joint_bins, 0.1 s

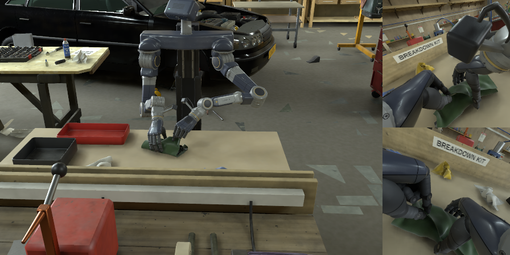R joints 22 9 -41 108 -5 -72 42, 495 -93 842, 14 28 -95, 96 -26 7, 78, tips 12 -7 124, 21 86 126, 4 87 125, -13 85 121, -30 92 108. L joints 40 60 -98 101 34 -36 56, 493 -34 884, 7 -44 -89, -87 42 -27, 0, tips 14 -40 125, 17 -51 126, 6 -45 63, -10 -43 56, -22 -42 51. Torso joints 561. Base. Camera 2179 154 1744, -90 -6 -43, -6 100 -1

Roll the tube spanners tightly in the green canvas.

128 128 128 128 128 128 128 172 128 132 128 128 124 128 128 125 128 128 126 128 128 128 128 128 128 128 128 128 128 128 0 128 128 128 128 128 128 128 128 128 128 128 128 128 128 128 128 128 128 128
